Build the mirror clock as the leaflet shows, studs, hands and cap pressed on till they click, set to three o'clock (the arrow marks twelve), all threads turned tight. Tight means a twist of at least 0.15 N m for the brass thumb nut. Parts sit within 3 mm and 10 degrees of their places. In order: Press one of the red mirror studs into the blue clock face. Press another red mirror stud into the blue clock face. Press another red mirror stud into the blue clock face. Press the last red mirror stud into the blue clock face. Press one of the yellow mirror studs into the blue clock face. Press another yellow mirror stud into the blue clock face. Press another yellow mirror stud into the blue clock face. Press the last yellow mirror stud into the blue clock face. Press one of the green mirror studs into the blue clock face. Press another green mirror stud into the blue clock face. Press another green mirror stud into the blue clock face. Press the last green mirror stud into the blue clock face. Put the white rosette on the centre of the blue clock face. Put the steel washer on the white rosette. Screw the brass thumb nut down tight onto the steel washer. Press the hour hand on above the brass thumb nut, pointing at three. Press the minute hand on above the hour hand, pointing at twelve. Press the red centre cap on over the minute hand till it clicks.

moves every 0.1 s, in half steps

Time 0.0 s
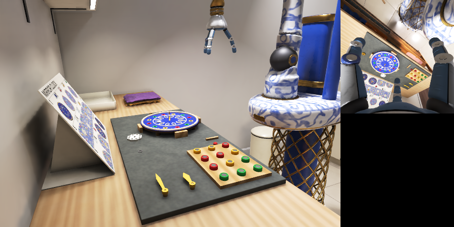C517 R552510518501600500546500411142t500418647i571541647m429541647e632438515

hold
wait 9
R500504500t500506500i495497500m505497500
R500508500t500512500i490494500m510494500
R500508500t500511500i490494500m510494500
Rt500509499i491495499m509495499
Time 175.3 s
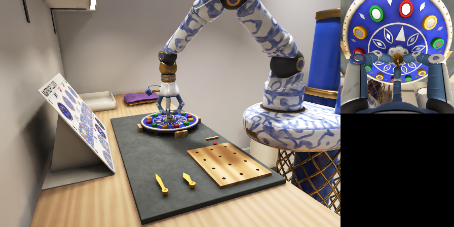C517 R497573480500600500508500600028t500478632i519511632m481511632e548466437

R505450468t500507497i491495495m509495495
R509460438499496498500t500500501i499500500m500500501
R513480412499492498500t500499502m498501502
R515494396500490500500
R514498392500490500500
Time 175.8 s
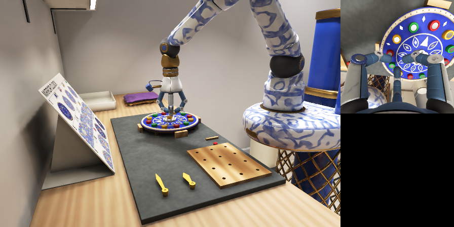C517 R499566460500600500502500600025t500479633i517510632m482510633e559460429

R515500393499490498500e539498454
R515500393499490498500e538502456
R515500393500490500500e538502460
R515500393498490501500e536502464
R515500393497488499500
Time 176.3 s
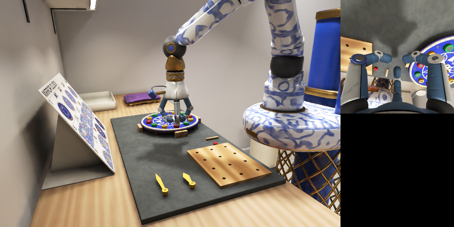C517 R503566432500600500493500600026t500479633i518511632m482510633e569460418

R515500393499488498500
R515500393500490500500
R515500393498490501500
R515500393497490499500
R516500395499490498500
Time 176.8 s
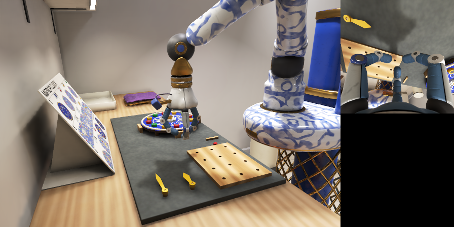C517 R507566404500600500483500599026t500479633i518511632m482510633e577463409

R515500393500490500500
R517500392498488501500e520528465
R516504395498488501500e517532464
R516512398497490499500e508536466
R513530412497490499500
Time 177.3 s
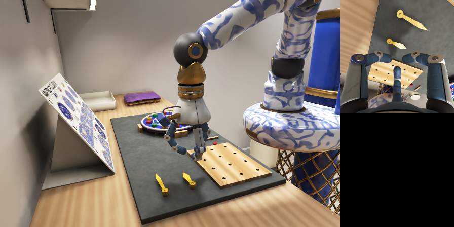C517 R511568376500600500474500597026t500479633i518511632m482510633e581471400

R509548434498490501500
R504548463498490501500
R503540486498490501500
R501524497499492498500
R500510500
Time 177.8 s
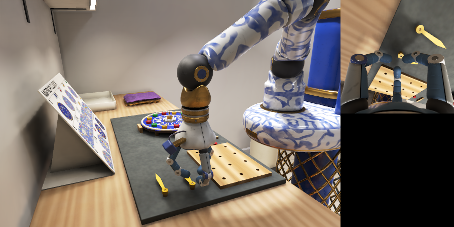C517 R512578369501600500466500594026t500479633i518511632m482510633e579478395

hold
hold
R495508503498492501500
R490518507498484501500t500504500i498499501m503499500
R491524508500482500500t500502499i499499499m502499499
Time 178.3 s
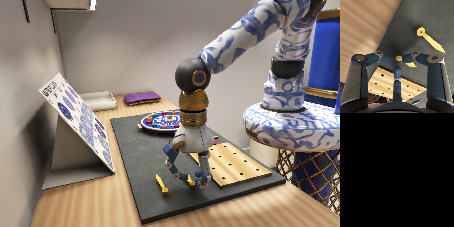C517 R511581370500600499459501591024t500481633i517510633m483510633e578479395

R494522506501482502500t500504498i496497497m505497497
R498518501t500504500i496498500m504498500
R501512502500496500500i497498501m503498501
Rt500503501i498499502m503498502
Rt500504500i496498500m504498500
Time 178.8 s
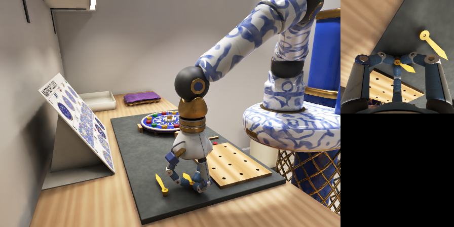C517 R511584370500600500453500588014t500485633i513508633m488507633e576480395

Rt500504500i496497500m504497500
Rt500499500i500499500m505497500
Rt500501499i497498498m503498498
R500498500t500504497i494497495m506497495
R500486500t500507496i491496494m507497494
R498468501t500505497i493497496m505498496
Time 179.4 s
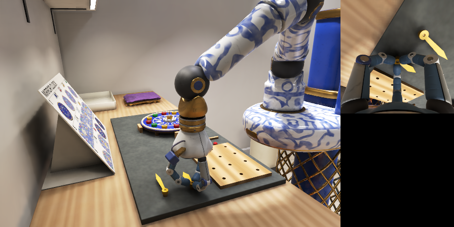C517 R511583370500600500453500588009t500487632i512507632m490505632e576480395

R498444511
R498428526
R493428555500502500500i494496496m505497496
R489442584502504499500t500504497i493496495m506497495
R485466604502506499500t500505496i493495494m507496494e500458536
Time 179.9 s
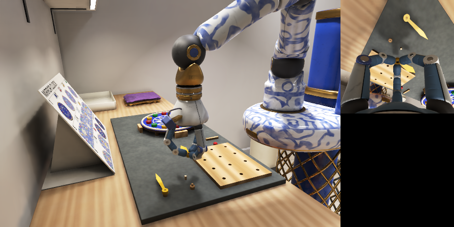C517 R509567381500600500454500589009t500487632i512507632m490506632e579468403

R484486612t500506496i492495494m508496494e492468534
R485496614502504499500
R485500614502506499500
R486500615500506500500
R484500617501506502500
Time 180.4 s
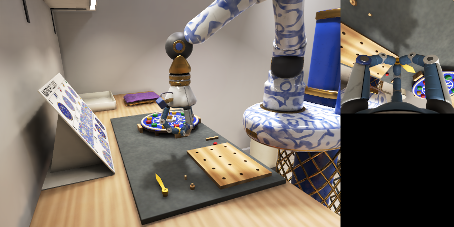C517 R505566411500600499459501591009t500487632i512507632m490506632e575460414

R485498614503506501500
R485500614
R485500614502504499500e470494534
R484498617500506500500e467498534
R486500615500506500500
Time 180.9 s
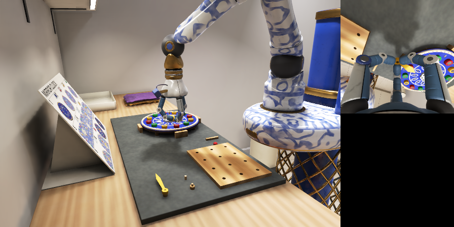C517 R502565441500600499463501593009t500487632i512507632m490506632e567457424

R485500614503506501500
R485500614503506501500
R486500613
R486502605500504500500
R487506593500506500500
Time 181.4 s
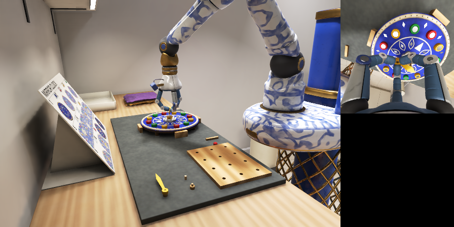C517 R498566471500600499467501594009t500487632i512507632m490506632e556458436

R491512566502506499500
R496514541503504501500
R498510518501502502500
hold
hold
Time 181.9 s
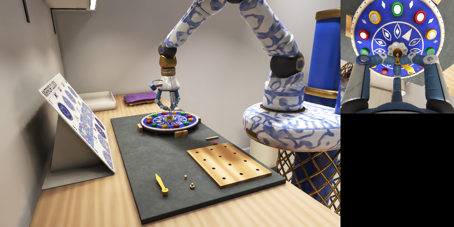C517 R497568481500600500470500595009t500487632i512507632m490506632e551461441

hold
hold
hold
R500500500498492501500
R500504500498484504500
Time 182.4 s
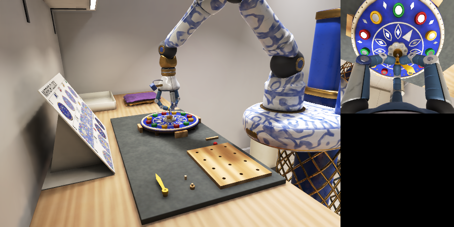C517 R497568481499600499467501594009t500487632i512507632m490506632e552460441

R501506502496480505500
R501506502496482505500
R500506500497488502500
R500506500498496501500
R500508500
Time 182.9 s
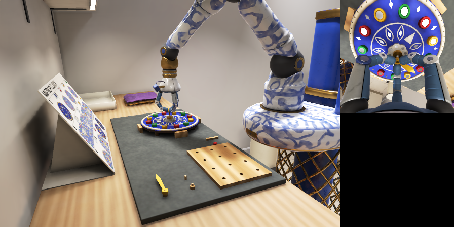C517 R497570481497600496457502590009t500487632i512507632m490506632e552459444

R500510500
R500512500
R500512500
R501510502
R501510502i493494495
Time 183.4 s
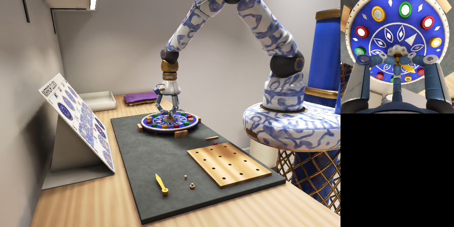C517 R497573481497600496457502590009t500487632i512507632m490506632e550461445

R500510500
R500498500
hold
hold
hold
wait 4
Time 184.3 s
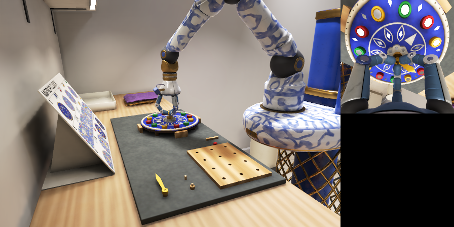C517 R497573481497600496457502590009t500487632i512506632m490506632e550461445

R502500499500502500500
hold
R500500500500502500500
R500502500
R500504500
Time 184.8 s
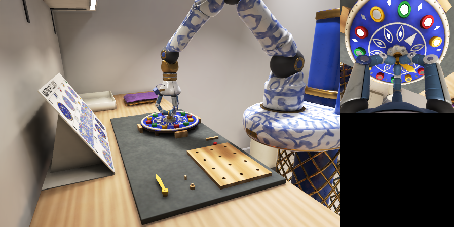C517 R497574481497600497458502591009t500487632i512506632m490506632e550461444

R500508500
R500508500
hold
R500500500
hold
Rt500506496i492496495
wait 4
Rt500512491i484491487m515491487
Rt500520483i475486475m524486475
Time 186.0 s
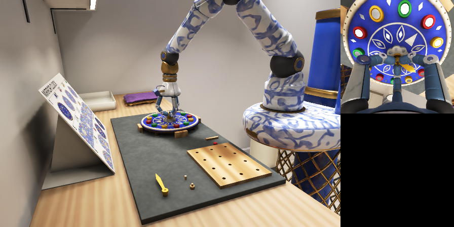C517 R497575481497600496458502591009t500487632i512506632m490506632e549461445

Rt500524478i471484467m528484467
Rm528484466
Ri471483467m528483466
R500502500
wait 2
R500504500
R500508500
R500514500
R500520500
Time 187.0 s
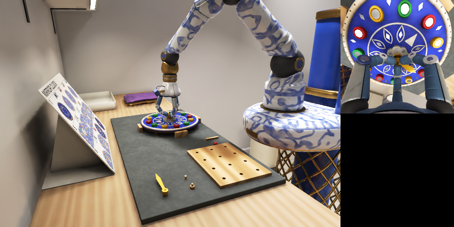C517 R497575481497600496458502591009t500488632i512507632m490506632e549461445

R500524500
R501528502
R501528502
hold
Rt500523480
hold
R500524500t500518486i475486477m524486477
R500512500t500507496i490494494m510494494
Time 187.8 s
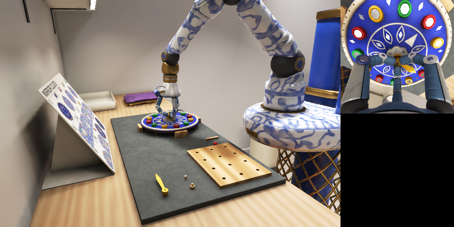C517 R497575481496600496458502591010t500488631i512507631m490506631e549462445

R500500500t500499500i499500500m501500500
R502496499t500499500i501501500m499501500
Rt500498499m498501500
Rt500497500i502501500m498501500
R500494500m498501500
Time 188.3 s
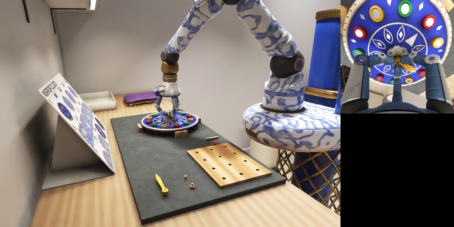C517 R497575481497600496458502591013t500485631i514508632m489507632e550461445

R500482500t500495501i505503500m494503500
R499468496m494503501
R500464471t500496501i503502501
R499468441
R500480411
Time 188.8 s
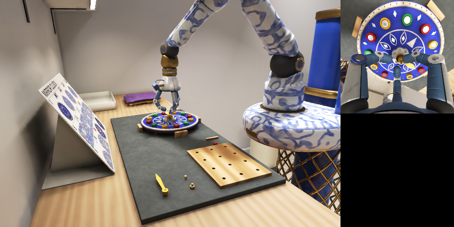C517 R497568475497600497458502591025t500480632i518511633m483510632e555458442

R500492396
R500498392499502498500
R499500390
R499500390500502500500e524510446
R500500389502502499500
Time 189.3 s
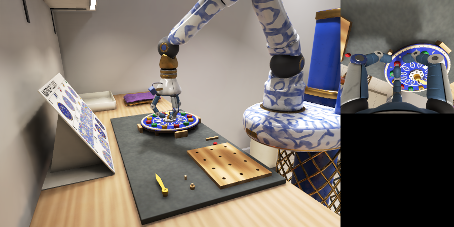C517 R496566447497600497459502591026t500479632i518511633m482510633e562458429

R500500389
R499500390499502498500
R499500390
R500500392500502500500
R501500391500504500500
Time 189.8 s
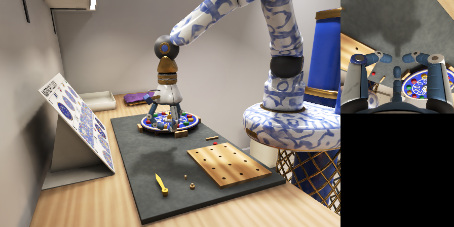C517 R496566417498600498461501592026t500479632i518511633m482510633e567462416

R501500391
R499500390499502498500
R499500390e507538457
R500502392500502500500
R501502391
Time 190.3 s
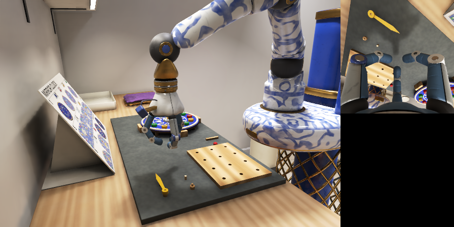C517 R496566388499600499463500593026t500479632i518511633m482510633e570472405

R500506392499502498500
R499516397
R499536416500502500500
R500550440
R499548467498502501500
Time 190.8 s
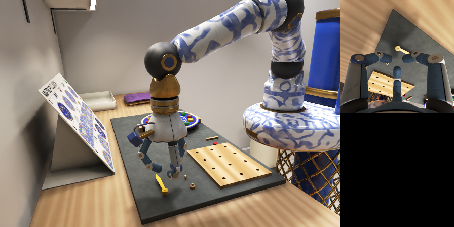C517 R496573364500600501465499594026t500479632i518511633m482510633e566486397

R498536489497502499500
R500520500
hold
hold
hold
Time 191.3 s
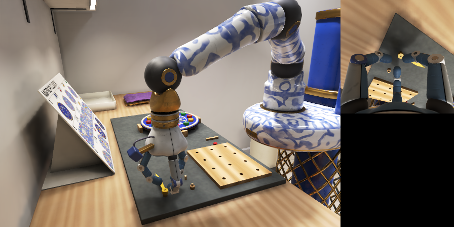C517 R496578363500600500466500594026t500479632i518511633m482510633e565489396

hold
R493510504
R490520507t500503500i497498500m502499500
R490524507t500502500i497498499m502499499
R495522503t500504498i495497497m505497497
R499518503t500504500i496498500m504498500
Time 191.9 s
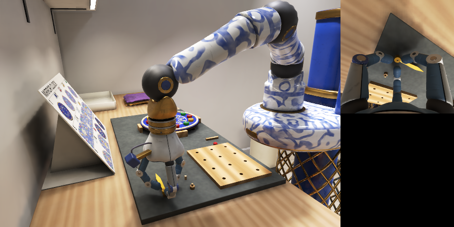C517 R494583364500600500466500594020t500482632i515509632m484509632e563491396

R498512501i496498501
Rt500503501m503499501
R500502500t500504501i496498501m504498501
Rt500499500i495497499
Rt500500499i499499499m500499500
Rt500502498i495497496m503498497
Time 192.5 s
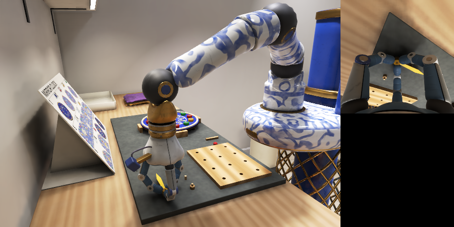C517 R494584364500600500466500594012t500485633i511506634m488506633e563492396

R500498500t500506497i493496494m507496494
R500486500t500507496i491495493m509496493
R501470502
R501448509m508496495
R500430522t500505497e516462509
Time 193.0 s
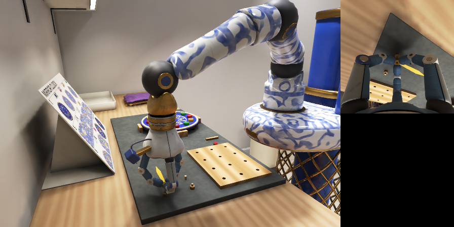C517 R494578365500600499466500594010t500487631i511506632m489506632e564489397

R499428549502486499500e517446522
R502438575502470499500e515434533
R501460595500462500500
R502482607501462502500
R501496613503462501500
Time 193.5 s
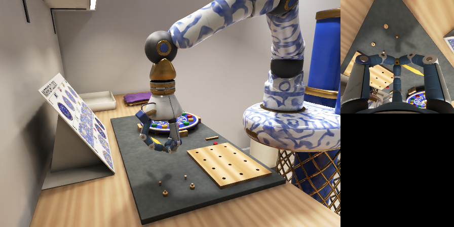C517 R494566385499600499444501583010t500487631i511506632m489506632e568472405

R501498613502462499500
R501500610502462499500
R501500610503464501500
R501500610503462501500
R501498610502462499500e489474548
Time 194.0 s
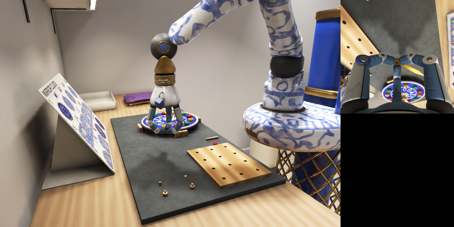C517 R495566414499600499419500559009t500487631i511506632m489506632e565462419

R502498611502462499500e488478547
R502500611502464499500
R502500611502464499500
R501500610503462501500
R501500610503462501500
